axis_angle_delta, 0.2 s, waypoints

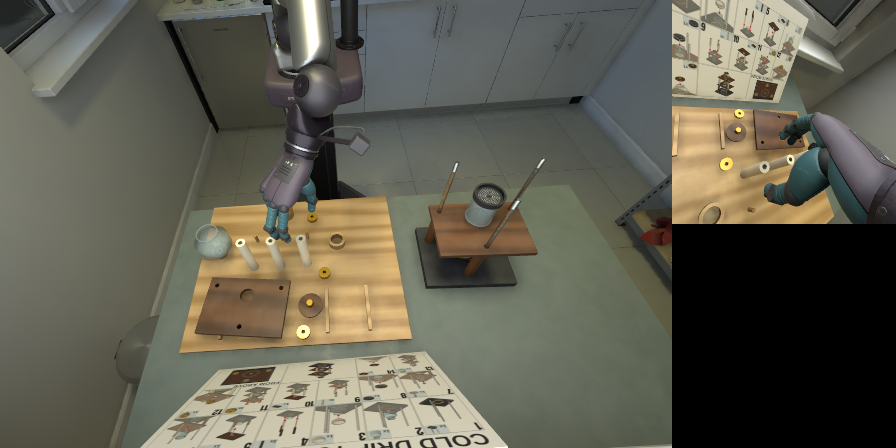R 607 5 191, 0 0 -100, 77 -64 0, 67, tips 15 6 124, 24 87 126, 6 88 125, -10 40 66, -22 39 60. Base. Camera 955 91 662, -58 -2 -82, 4 100 -5

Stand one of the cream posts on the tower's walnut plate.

position: 0.0 -0.4 -3.2; rotation: -0.48 -0.68 -0.56 0.2; thumb: 0.0 0.0 0.0; index: 0.0 0.1 0.0; middle: 0.0 0.1 0.0; ring: 0.0 0.0 0.0; little: 0.0 0.0 0.0
